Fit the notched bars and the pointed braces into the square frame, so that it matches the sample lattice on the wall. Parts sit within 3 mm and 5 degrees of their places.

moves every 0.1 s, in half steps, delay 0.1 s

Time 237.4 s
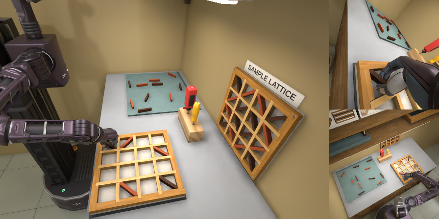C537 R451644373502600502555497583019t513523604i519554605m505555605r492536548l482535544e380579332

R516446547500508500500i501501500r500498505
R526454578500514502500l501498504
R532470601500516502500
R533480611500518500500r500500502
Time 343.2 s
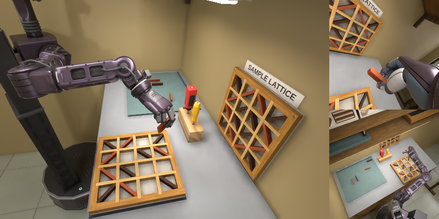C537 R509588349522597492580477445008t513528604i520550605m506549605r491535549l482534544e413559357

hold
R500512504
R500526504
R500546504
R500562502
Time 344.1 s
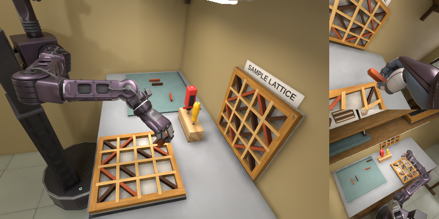C537 R510608349522597491580477445008t513528604i520550605m506549605r491535549l482534544e413564357

R502604506
R500600504
R500586504
R500568504e516534504
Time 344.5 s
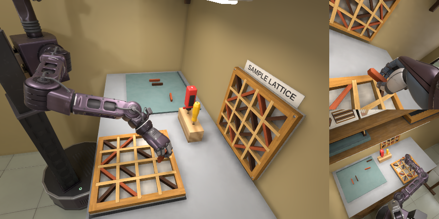C537 R510629349522597492580477445008t513528604i520550605m506549605r491535549l482534544e417570357

R500546504e512528502
R500528502e510516502
R498512502
R500504502
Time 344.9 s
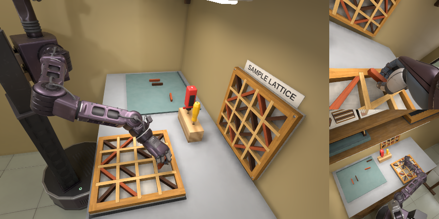C537 R510638350522597492580477445008t513528604i520550605m506549605r491535549l482534544e419574358

hold
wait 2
R498500504500498498500
R500506502502496498500
R500510502
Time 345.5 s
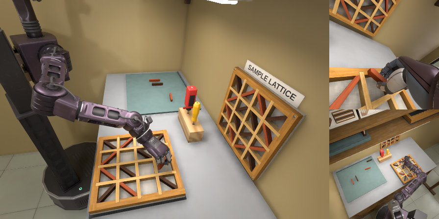C537 R511638350523597492581477446008t513528604i520550605m506549605r491535549l482534544e419575358

R500512500504496498500
R500510502
R498508502
R500506502500498500500
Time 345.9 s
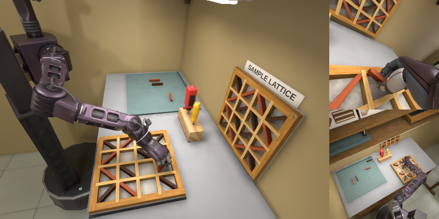C537 R511641349524597494582477447008t513528604i520550605m506549605r491535549l482534544e419576358

R498504498498498502500
R498502496496500504500
R498502500490500506500
R500504504490500508500
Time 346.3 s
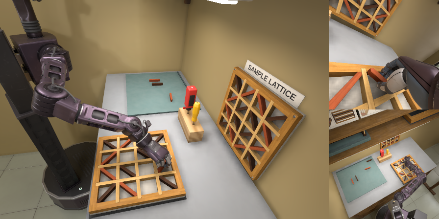C537 R511642349523597494582477448008t513528604i520550605m506549605r491535549l482534544e420576358

R500504506496500508500
R500502504504500510500
R500500500510500518500
R502500498514500524500
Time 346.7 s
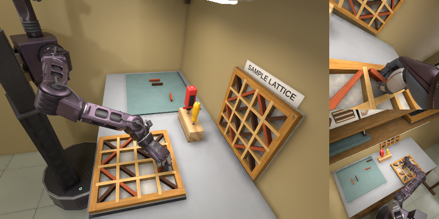C537 R510643349518598490583479449008t513528604i520550605m506549605r491535549l482534544e422574359

R504502500516500526500
R506504500514500522500
R504506502
R502508502
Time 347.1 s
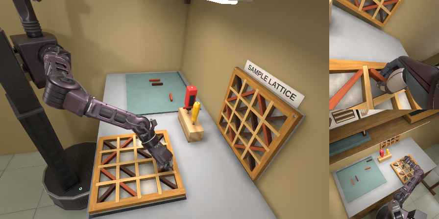C537 R511643349503600500585497448008t513529604i520550605m506550605r491535549l482534544e428571362

R498510504
R498510504
R498510504
R500504502
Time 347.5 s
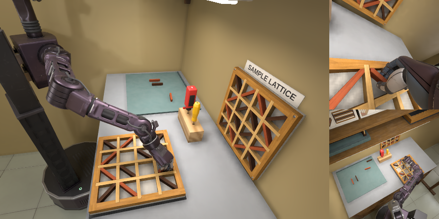C537 R511646349500600502585501448008t513529604i520550605m506550605r491535549l482534544e430572363

hold
hold
hold
Rt500505499m499498500
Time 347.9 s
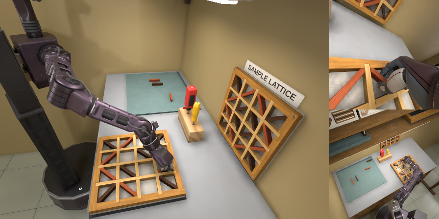C537 R511646349500600502585501448008t513529604i520550605m506549605r491535549l482534544e430572363

Rt500502500i500499500m500499500
Rt500499500i500501500m500501500
Rt500497500i500503500m501503500
Rt500497500i500504500m500504500
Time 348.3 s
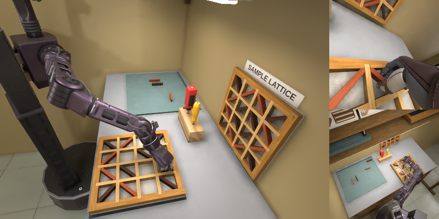C537 R511646349500600502585501448010t513528605i520550605m506550605r491535549l482534544e430572363

Ri500503500
Rm500503500r500500501l500500501
Rm500503500
Rm500503500
hold
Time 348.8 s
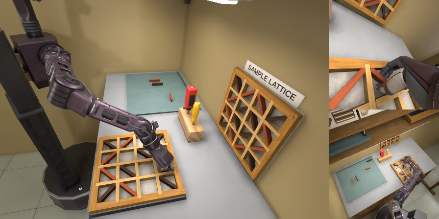C537 R511646349500600502585501448016t513525605i520554605m506553604r491535550l482534545e430572363

hold
Rm500503501
R498496502
R498484502m500504501
R498472504
R496456516500498500500
R492446534500496500500t500499500m500499500r500500502l500500501
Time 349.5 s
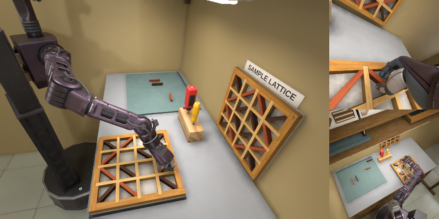C537 R511644349500600502585501448018t513525605i520554605m506557605r491535550l482534545e429571363

R484448566500490500500i500501500r500500503l500500502
R480460596500486500500r500500503l501498503
R480474614500482500500r500500503
R484484622500482500500l501499502e500502500
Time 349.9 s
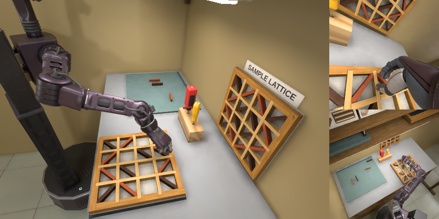C537 R508633363500600502589500454019t513524605i520555605m506556605r492534553l482533548e424567360

R490490622500480502500r500500502
R496494624500480502500m499499500l500500501
R504496624500480502500l500500501
R510498624500480500500
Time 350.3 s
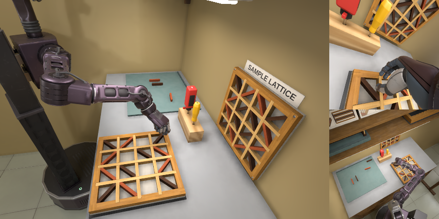C537 R506632386500600501594501466019t513524605i520555605m505555605r492534555l482533550e426568361

R518498622500480500500
R524500618500480500500
R530500618500478500500
R538500614500478500500
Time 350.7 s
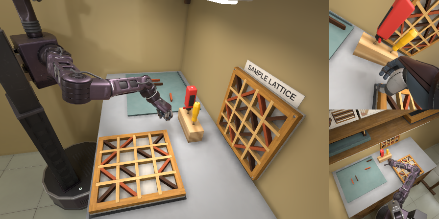C537 R511631410499600501598501479018t513524605i520555605m505555605r492534555l482533550e437571368

R546500612500480500500
R552500608500480500500
R558500606500480498500
R564500602500480498500
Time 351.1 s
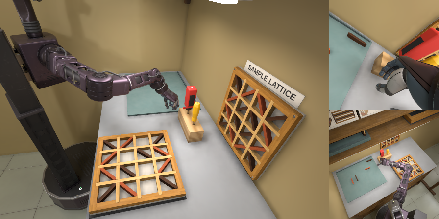C537 R520632432499600500600501494018t513524605i520555605m505555605r492534555l482533550e450576381

R570500596500480498500e554516592
R574502592500482498500
R578502588500482496500
R576508580500484498500
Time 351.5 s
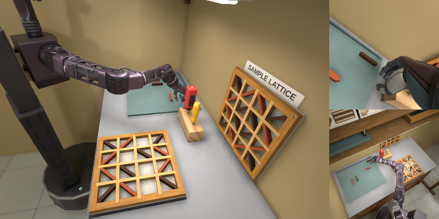C537 R534632450499600500600501506018t513524605i520555605m505555605r492534555l482533550e461580399

R568508564500486498500
R556510548500488498500
R538510530500492496500
R522512516
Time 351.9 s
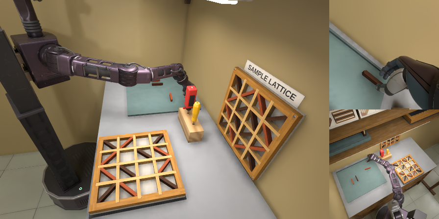C537 R547634463498600500599502516018t513524605i520555605m505555605r492534555l482533550e467583421

R508508504
hold
hold
hold
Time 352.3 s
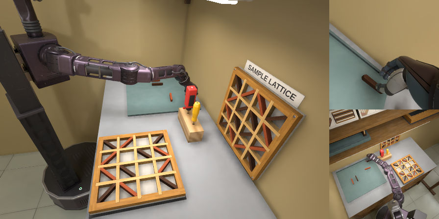C537 R549636464499600500599501517018t513524605i520555605m505555605r492534555l482533550e467584428

hold
hold
R496496496
R494496496
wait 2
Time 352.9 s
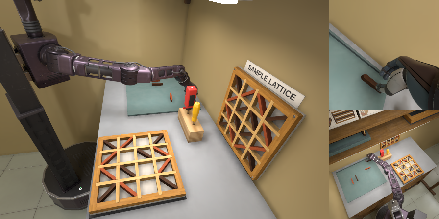C537 R549636464500600500599500517018t513524605i520555605m505555605r492534555l482533550e467584427

hold
R498510500
R498522500
R498532502
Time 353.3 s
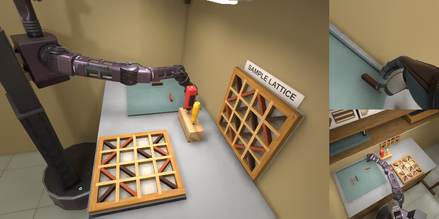C537 R549637463500600500599500517018t513524605i520555605m505555605r492534555l482533550e467585427

R498534502
R498532500
R496526500
R496518500
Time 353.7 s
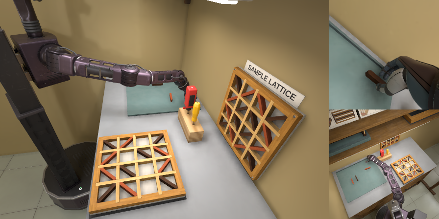C537 R549644464500600500599500517018t513524605i520555605m505555605r492534555l482533550e467588429

R496512500
hold
hold
hold
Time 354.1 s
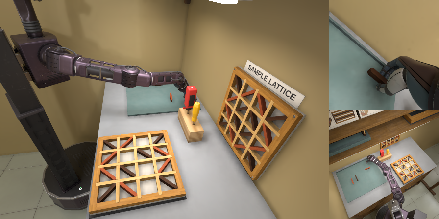C537 R549646464500600500599500517018t513524605i520555605m505555605r492534555l482533550e466590430

Rt500505500i499496500m500495500
hold
Rt500505500i500496500m500495500
Rt500505500i500496500m500495500
Rt499500500i500496500m501500500
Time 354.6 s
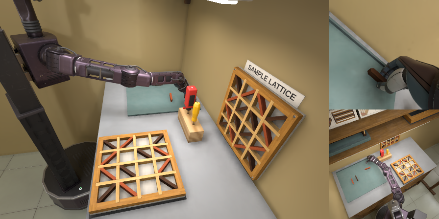C537 R549646464500600500599500517010t513528605i520551605m505550606r492534555l482533550e466590430

Rt500502499i500499500m500498499
Rt500508497i499499499m500496498r500500499l500500499
Rt501510497i499498499r500500498l501500498
hold
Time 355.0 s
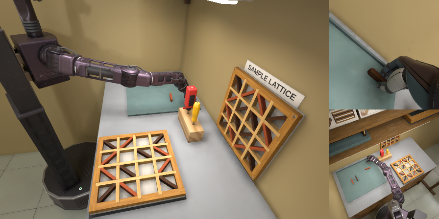C537 R549646464500600500599500517009t513528605i520550605m505550606r492534555l482533550e467590430

Rt500508498i500496499m500495498r500500498l501500498
Rt500507498r500500498l500500498
Rr500500498l500500498
R496490500
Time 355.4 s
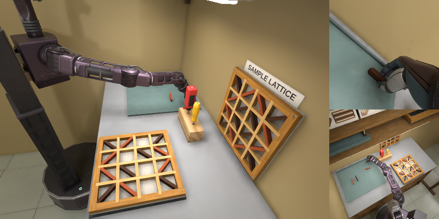C537 R549646464500600500599500517008t513529604i520550605m506549606r492534552l482533547e466590430

R496478500i499497499r500500498l500501498
R494460500
R488442500500502498500
R468436498502508498500r500501498l500501499e502462438
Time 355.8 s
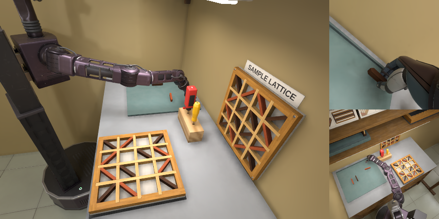C537 R549641464500600500599500517008t513529604i520550605m506549606r492534550l482534545e467588428

R440442494502516496500
R416454484502522494500
R404468466502526492500
R402482448504528492500
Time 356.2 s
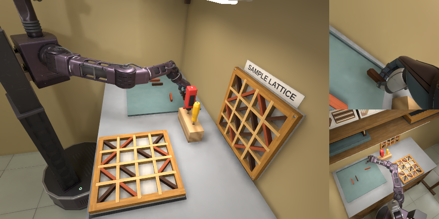C537 R537631462504600501600496505008t513529604i520550605m506549606r492535548l482534544e466581413

R408492430504528492500
R416498416502526492500
R428500408500522494500
R438500402500522496500
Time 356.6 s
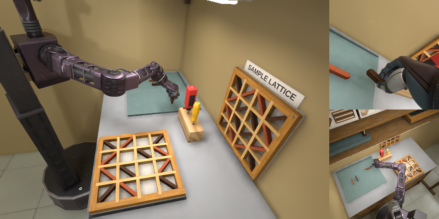C537 R520629448511599502599489487008t513529604i520550605m506549605r492535548l482534544e459579394

R446500398500520496500
R450500396500520496500
R454500392500518496500
R458500392498516496500e432476434
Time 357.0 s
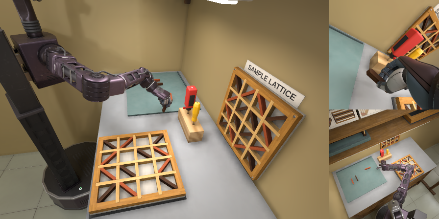C537 R510629427515599500595486474008t513529604i520550605m506549605r492535548l482534544e448575378

R464500392498516496500e430480442
R466500392500516496500e428482448
R470500392500514496500
R472500392498514496500
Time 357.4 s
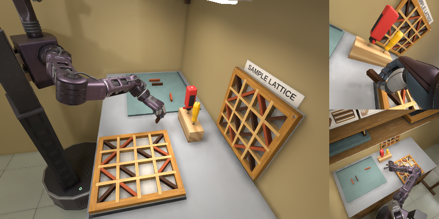C537 R503629406518598498592482464008t513529604i520550605m506549605r492535548l482534544e434570366

R474502390498514496500
R474502388498514498500
R476504388498512496500
R478506388498512496500e440492480
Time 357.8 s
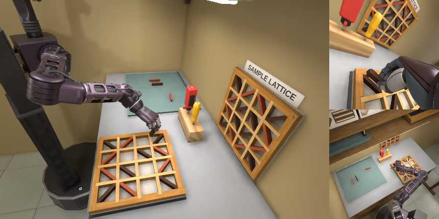C537 R498630383520598496587480456008t513529604i520550605m506549605r492535548l482534544e420565359

R482506390498512496500e448496484
R482508390498512496500e456500488
R484510396498510496500e462502490
R486514402500510498500
